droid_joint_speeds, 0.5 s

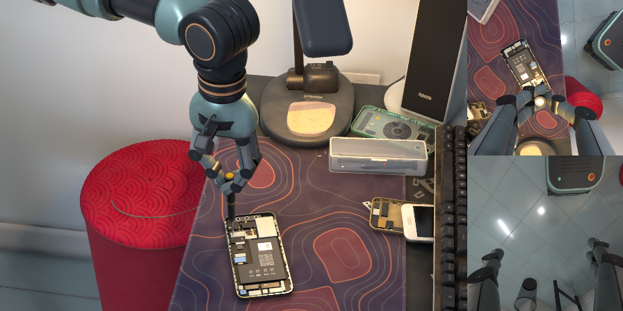R joints 4 0 104 0 -108 -90, 433 -237 65, 0 0 -100, 0 100 0, 126, tips 0 -75 146, 12 74 147, -12 74 147. L joints 19 46 71 43 -95 19, 475 564 119, 0 0 -100, -84 -54 0, 0, tips 0 6 145, 12 -6 146, -12 -5 145. Torso joints 750. Camera 1127 124 826, -63 44 -65, 58 81 -1

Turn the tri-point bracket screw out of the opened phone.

[0.00, 0.00, 0.00, 0.00, 0.00, 0.00, 0.00, 0.000, 0.000, 0.000, 0.000, 0.000, 0.000, 0.000, 0.000, 0.000, 0.04, -0.03, -0.04, -0.04, -0.01, 1.14, 1.00, 0.000, 0.000, 0.000, 0.000, 0.000, 0.000, 0.000, 0.000, 0.000, 0.000]
